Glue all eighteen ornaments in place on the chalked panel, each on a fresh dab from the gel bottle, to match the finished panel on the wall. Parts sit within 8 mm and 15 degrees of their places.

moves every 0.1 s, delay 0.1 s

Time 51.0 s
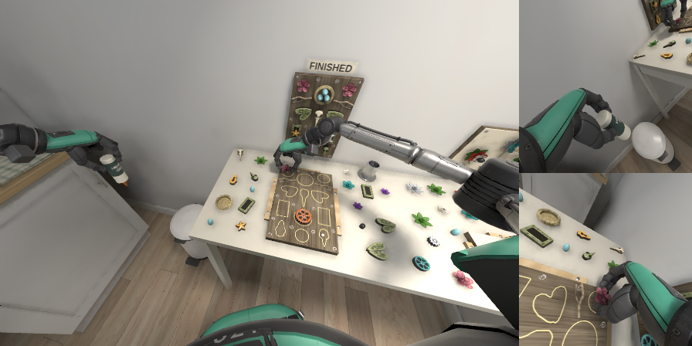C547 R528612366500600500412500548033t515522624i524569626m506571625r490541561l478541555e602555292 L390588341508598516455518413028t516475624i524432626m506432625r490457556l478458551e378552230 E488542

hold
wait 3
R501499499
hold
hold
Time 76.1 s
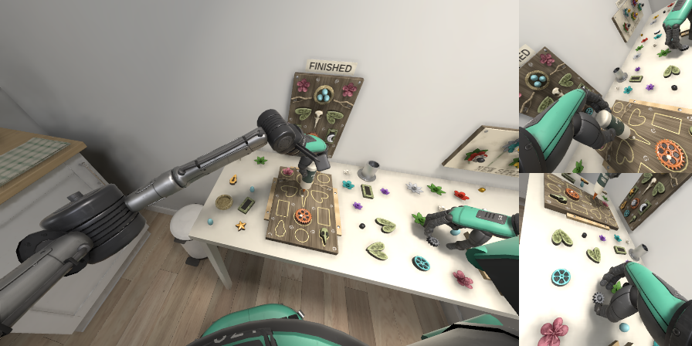C547 R629616301500600500439500579034t515522625i524571626m506572626r490541566l478539559e624521219 L538588339515598511422518440028t515475624i524432625m506432625r490457556l478458551e438565282 E488542

R501505501
R500505500
R500505500e501506499
R500505500e501508499
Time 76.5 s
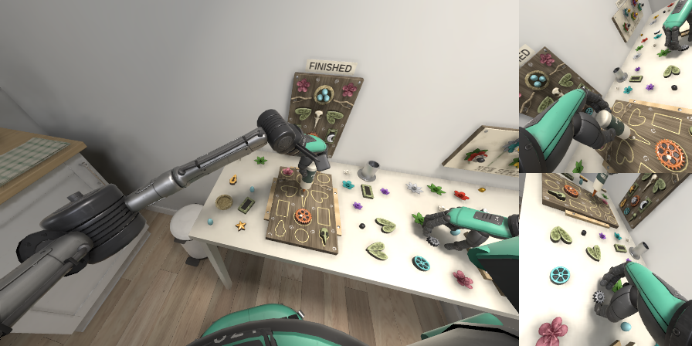C547 R629618301500600500440500580034t515522625i524571626m506572626r490541566l478539559e625522219 L538588339515598511422518440028t515475624i524432625m506432625r490457556l478458551e438565282 E488542

R500505500e501507500
R500505500
R500505500
R500505499
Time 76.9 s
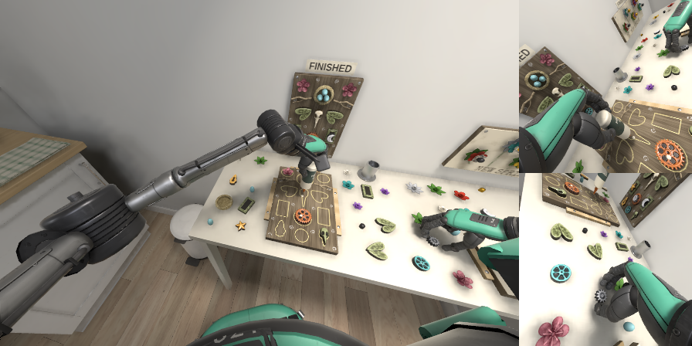C547 R630620301500600500440500580034t515522625i524571626m506572626r490541566l478539559e625525219 L538588339515598511422518440028t515475624i524432625m506432625r490457556l478458551e438565282 E488542

R500505500
R500500500
Rm500501500
hold
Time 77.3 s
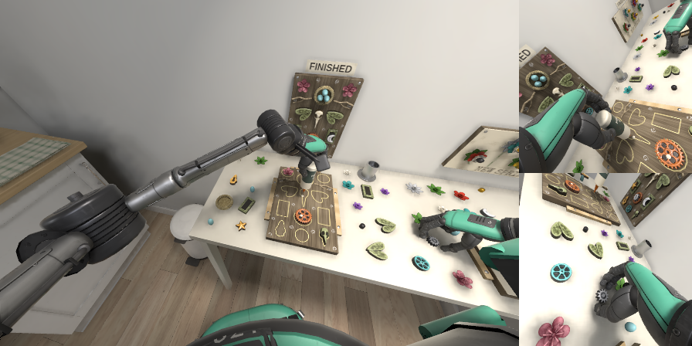C547 R630621301500600500440501580035t515522625i524571626m506572626r490541566l478539559e625525220 L538588339515598511422518440028t515475624i524432625m506432625r490457556l478458551e439565282 E488542

hold
Rt499501499
hold
Rt499507500i500494500m500494500
Rt500511500i500489500m500489500
R500499499t500511500i500488500m500488500
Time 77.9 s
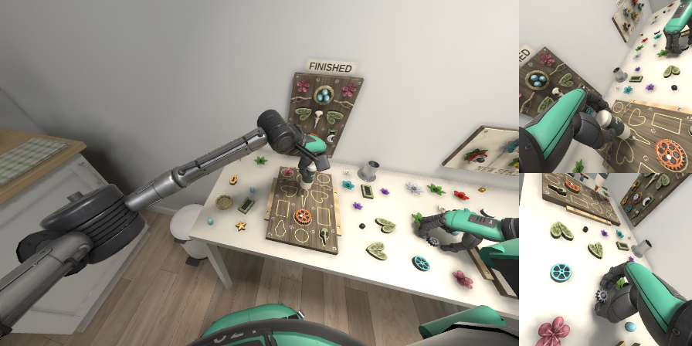C547 R630621301500600500440500580031t515524624i524570626m506571625r490541566l478539559e625525219 L538588339515598511422518440028t515475624i524432625m506432625r490457556l478458551e438565282 E488542

Rt500501500i500493500m500499500
Rt500504498i499499498m500499498l501500500
Rt501506498i499500498m500498498r500500498l501500498
Ri499500499m500498499r500500497
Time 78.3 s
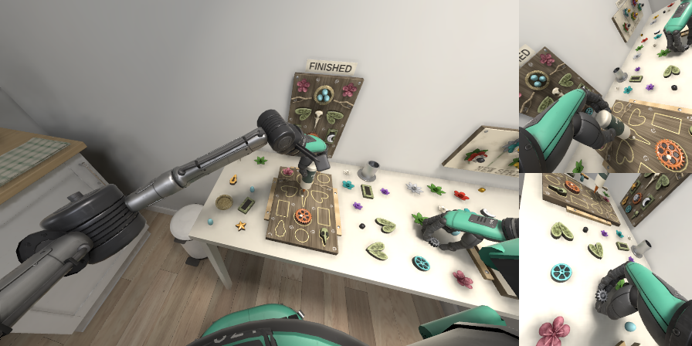C547 R630621301500600500440500580022t514526625i525562626m506565626r490541566l478539559e625525219 L538588339515598511422518440028t515475624i524432625m506432625r490457556l478458551e438565282 E488542

Rl500500497
Ri499498500r500500497
hold
hold
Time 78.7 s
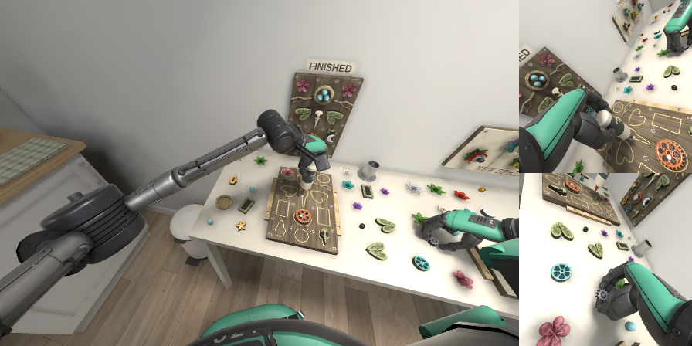C547 R630621301500600500440500580022t515527624i524564626m506565625r490541562l478539556e625525219 L538588339515598511422518440028t515475624i524432625m506432625r490457556l478458551e438565282 E488542

Rt500505499r500501499l500501499
hold
hold
R500492500 L495497501
R497484500 L488494502
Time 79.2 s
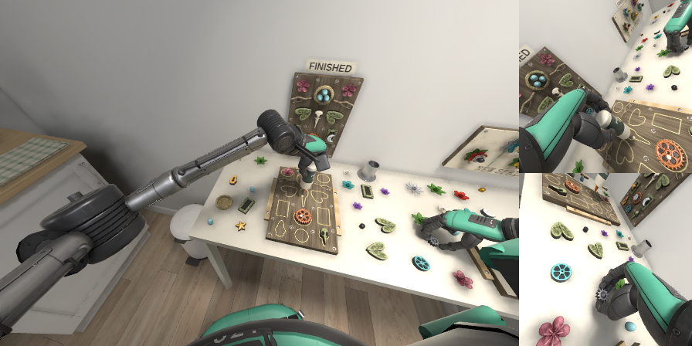C547 R629621301500600500440500580022t515527624i523564626m506565625r490541561l478540555e625525219 L538588339515598511422518440028t515475624i524432625m506432625r490457556l478458551e438565282 E488542

R485478502500498500500 L477491505
R471475505500496500500 L467491507
R458482507500494500500 L462493509
R449491509500492500500 L463497509
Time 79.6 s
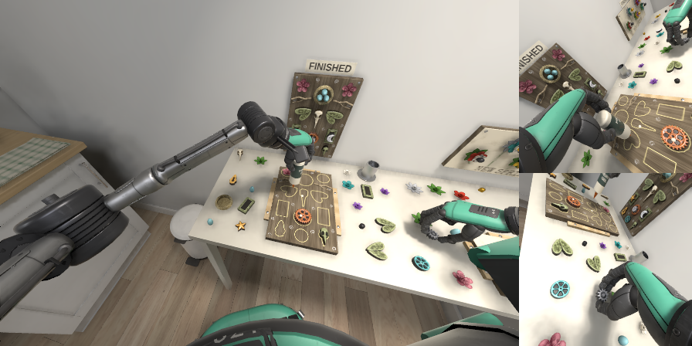C547 R621611303500600500437500577022t515527624i523564626m506565625r490541561l478540555e623520217 L527585341515598511422519440028t515475624i524432625m506432625r490457556l478458551e431564281 E488542

R446497510500492500500 L472498507
R447499510500492500500 L483500504
R447500509500492501500 L493500501
R446500509500492501500
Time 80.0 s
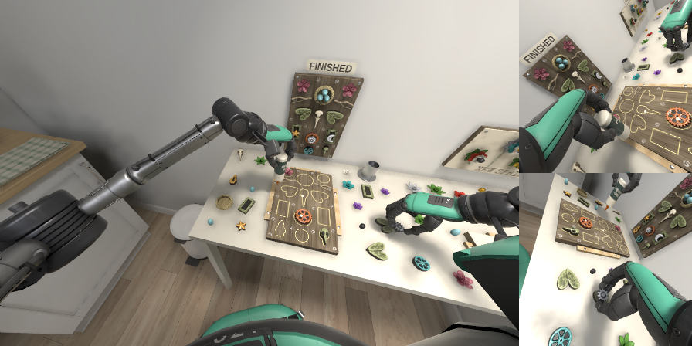C547 R598610307501600500428500569022t515527624i523564626m506565625r490541561l478540555e624516222 L516585344515598511422519440028t515475624i524432625m506432625r490457556l478458551e423564278 E488542

R446500510500492500500
R446500510500492500500
R446499509500492500500
R447499509500492500500 Lt502490498i499503500
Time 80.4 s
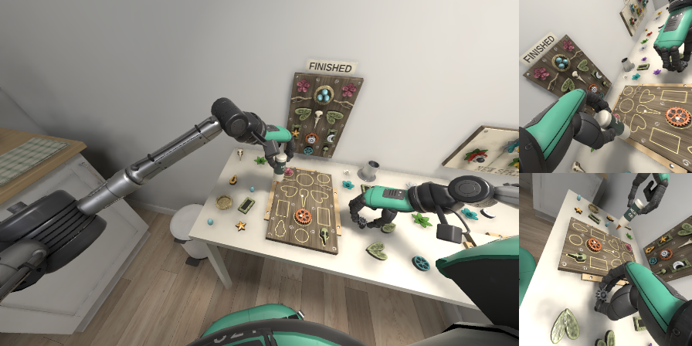C547 R574610311501600500420501559022t515527624i523564626m506565625r490541561l478540555e626516235 L516585343515598511422518440028t515475624i524432625m506432625r490457556l478458551e423564278 E488542

R447500510500492501500 L500499500
R447500510500492501500
R449499510501492500500
R454499509501493500500
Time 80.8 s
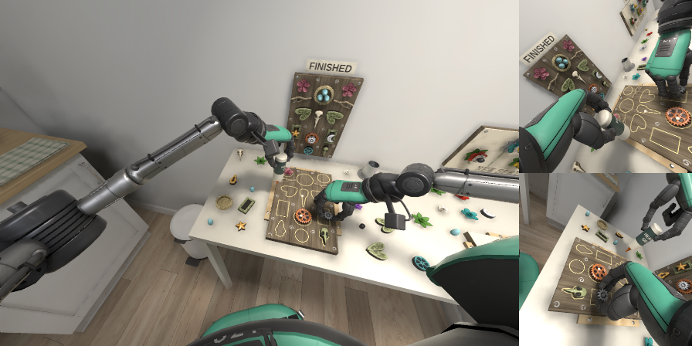C547 R550610316500600500413500549022t515527624i523564626m506565625r490541561l478540555e627525251 L516585344515598511422518440028t516475624i524432625m506432625r490457556l478458551e423564278 E488542

R466499506500495500500 Lt499491498m500504499
R478499504500497500500
R490499501
R497500500t499505499i500498499l501500500
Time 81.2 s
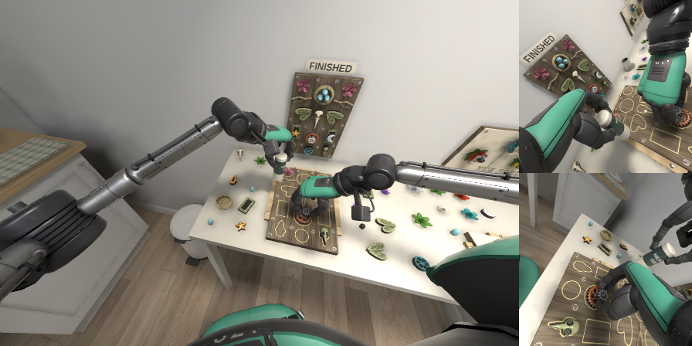C547 R536610318500600500410501543022t515527624i523564626m506565625r490541561l478540555e625538263 L516585343515598511422518440028t516475624i524432625m506432625r490457556l478458551e423564278 E488542

hold
hold
hold
hold
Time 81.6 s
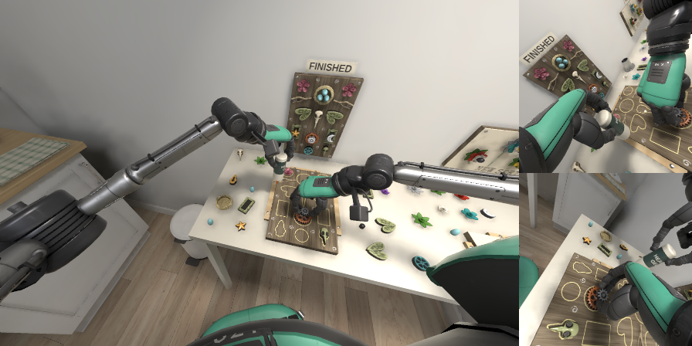C547 R536610318500600500410500543022t514527624i524564625m506565625r490541561l479540555e625538263 L516585344515598511422518440028t515475624i524432625m506432625r490457556l478458551e423564278 E488542

R500501499500501500500
R500503499
R500505499
R500506499
R500506500
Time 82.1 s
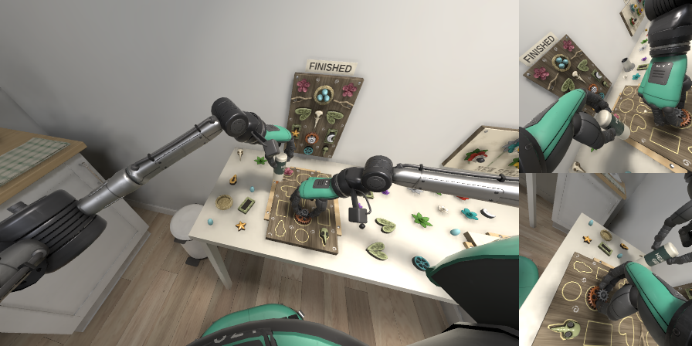C547 R536612318500600500410500544022t514527624i524564625m506565625r490541561l479540555e625539263 L516585344515598511422518440028t515475624i524432625m506432625r490457556l478458551e423564278 E488542

R500505500t500504499
Rt500501500i500499500m500499500
Rt500499500i500501500m500501500
Rt500499500i500502500m500502500
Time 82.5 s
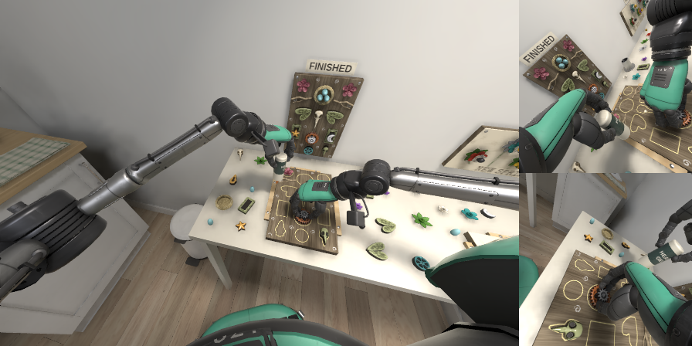C547 R536614318500600500410500544023t514527625i524564625m506566626r490541561l479540555e625539264 L516585344515598511422518440028t515475624i524432625m506432625r490457556l478458551e423564278 E488542

Rt500498500i500502500m500502500
Rt500497500i500503500m500503500
Rt500498500i500503500r500500501
Rt501499500r500500502l500500502
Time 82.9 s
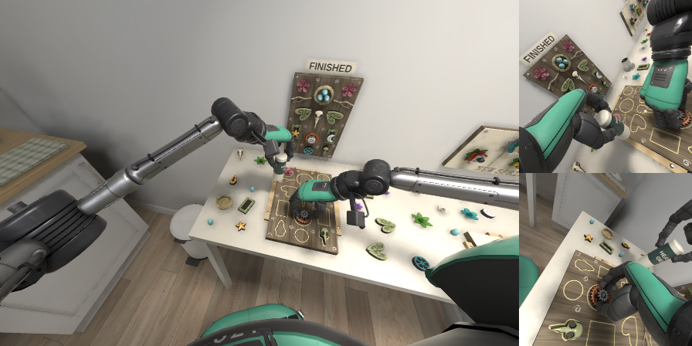C547 R536614318500600500410500544027t514525625i524566625m507568626r490541561l479540555e625539264 L516585344515598511422518440028t515475624i524432625m506432625r490457556l478458551e423564278 E488542

Rt501500500r500499503
Ri500501500r500499503
Rr500499503l500500502
Rr500500502
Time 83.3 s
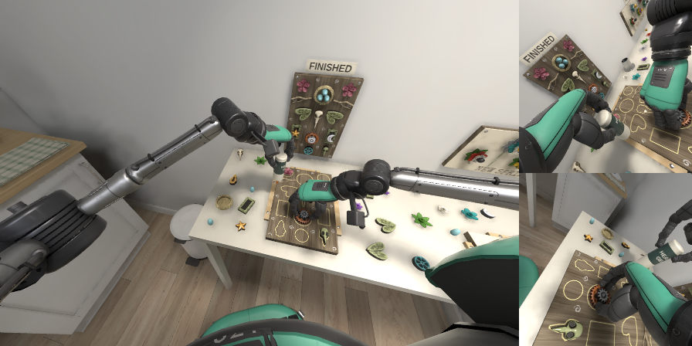C547 R536614318500600500410500544030t515524624i524569625m507570626r490540564l478540557e625539264 L516585344515598511422518440028t515475624i524432625m506432625r490457556l478458551e423564278 E488542

hold
R500499500r500500501l500499501 L499499500
R500495500 L495499501
R499490501501500500500 L488499502
R494485507502499499500 L476500505
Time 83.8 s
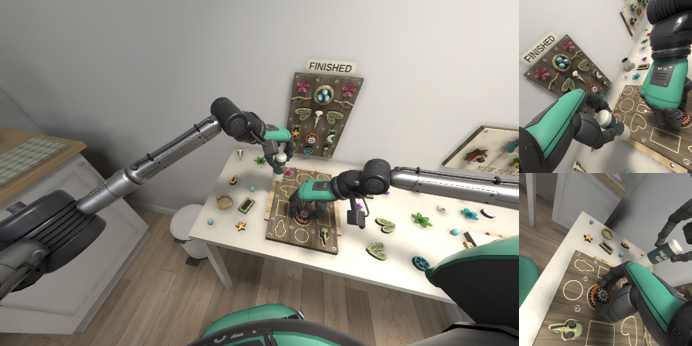C547 R536613318500600500410500544030t515524624i524569625m507570626r490540566l478539559e625539263 L515584344515598511422518440028t515475624i524432625m506432625r490457556l478458551e423564278 E488542

R489483515503497499500 L467500508
R484489522504495498500 L462500509
R482496524505495498500 L464500509
R486499518504496498500 L473499507
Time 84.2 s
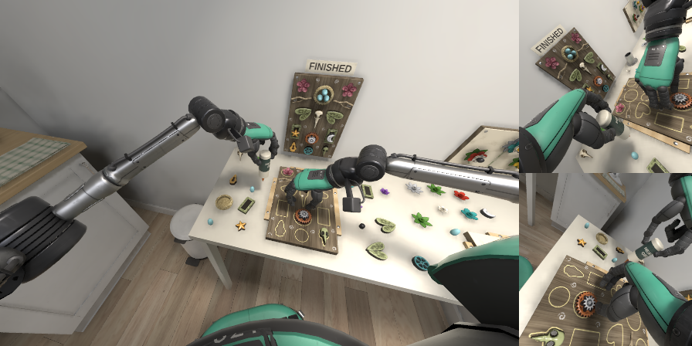C547 R532607324502600504408500540030t515524624i524569625m507570626r490540566l478539559e623543268 L502585347515598511422518440028t515475624i524432625m506432625r490457556l478458551e415564274 E488542

R492499511503498499500 L484499504
L493499501
hold
R500500500
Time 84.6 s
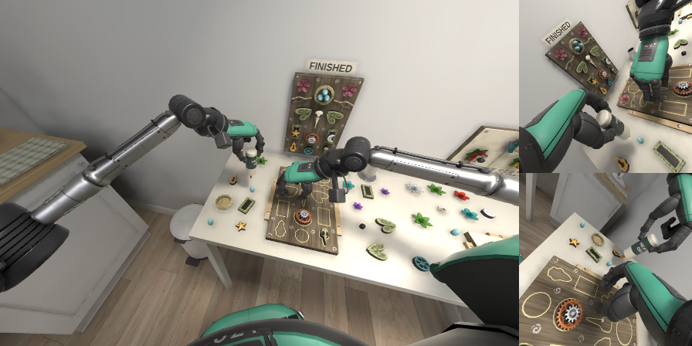C547 R528607330503600509407500537030t515524624i524569625m507570626r490540566l478539559e619548273 L494585348515598511422518440028t515475624i524432625m506432625r490457556l478458551e411564272 E488542

hold
hold
hold
Rt500499500i499502501m500499499
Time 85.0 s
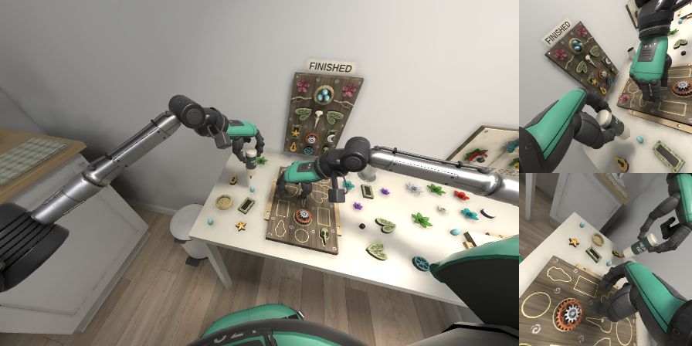C547 R528607330503600509407500537030t515524624i524569625m507570626r490540566l478539559e619548273 L494585348515598511422518440028t515475624i524432625m506432625r490457556l478458551e411564272 E488542

Rt500492501i498511502m499491494
Rt500479502i497523502m499478478 Lt499491498i500504499
Rt501473500i496529499m499478464
Rt500474497i495523496m498485462
Rt500483497i495514496m501494473
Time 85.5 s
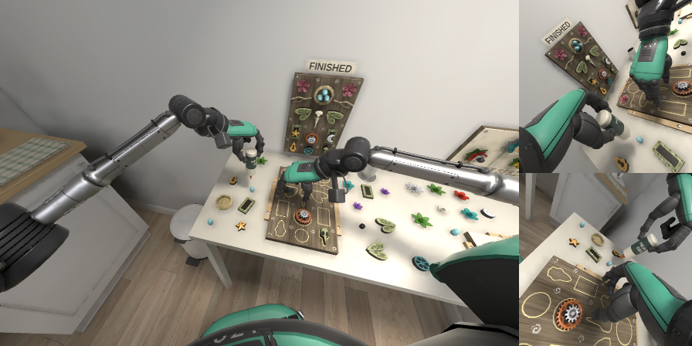C547 R528607330503600509407500537050t515504626i522591628m505549602r490540566l478539559e619548273 L494585348515598511422518440028t515475624i524432625m506432625r490457556l478458551e411564272 E488542

hold
Ri497505498m501500495
hold
Rt500503501i498499500
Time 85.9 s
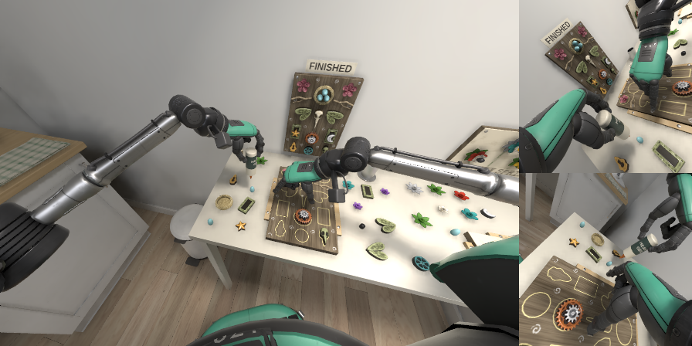C547 R528607330503600509407500537070t515488623i517603625m506543575r490540566l478539559e619548273 L494585348515598511422518440028t514475624i524432625m506431625r490457556l478458551e411564272 E488542

R497500503501499500500t500508501i499492501 L497495500
R493500509502498499500t500514501i500488501 L493489501e495492501
R486499519504496498500t500514501i500491500 L484482504
R478500530506494498500t500512500 L473475507
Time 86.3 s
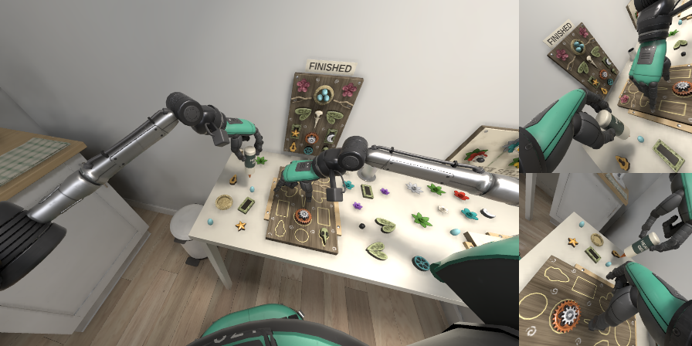C547 R526607332504599510406500535057t515497624i515595627m506543575r490540566l478539559e618550275 L493582349515598511422518440028t514475624i524432625m506431625r490457556l478458551e410563272 E488542

R473500538508493498500t500512500i500493499 L464478509
R471500541509492497500t500512500i500491500 L460485510t501491498
R470499541510492498500t500511500i500490500 L466492507
R470499541510492498500t500508500i500489500 L477497505
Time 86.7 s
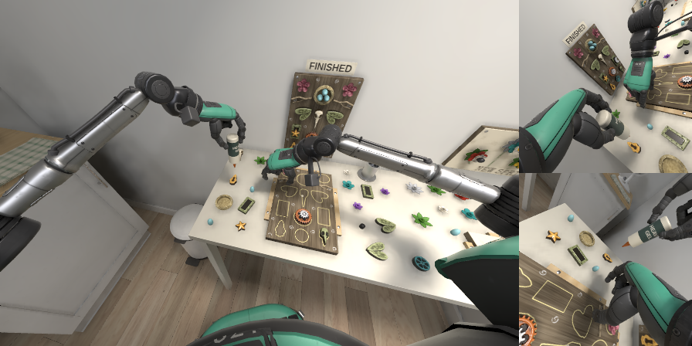C547 R516607347506598520403500525036t515512625i515584626m506543575r490540566l478539559e606559286 L479574352515598511422518440028t514475624i524432625m506431625r490457556l478458551e405559270 E488542

R470500542510492498500t500501500i500497500m500500499r500500499l501500500e465506526 L488499502
R470500542510491499500t500497500i500498500r499500500
R471500542510491500500t500502500i500497500m500501500r499500500
R471500542510492500500t500503499i500494499m500500499r500500499
